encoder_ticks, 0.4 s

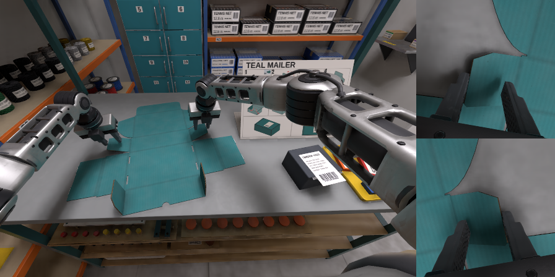R joints 81 15 -101 49 86 -60 38, 633 -131 49, 26 6 -96, -2 -100 -7, 41. L joints 60 18 -45 49 46 -78 17, 638 215 48, 26 -7 -96, -2 -100 7, 41. Torso joints 474. Base. Head -15 45. Camera 118 -21 499, 68 -18 -71, -26 -97 0
2969,2222,900,2603,3024,1365,2485,41,2729,2254,1540,2600,2567,1158,2238,41,474,0,0,2048,1878,2559

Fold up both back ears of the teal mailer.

2939,2289,955,2633,3068,1406,2426,40,2713,2279,1598,2573,2640,1183,2169,40,473,0,0,2048,1879,2559
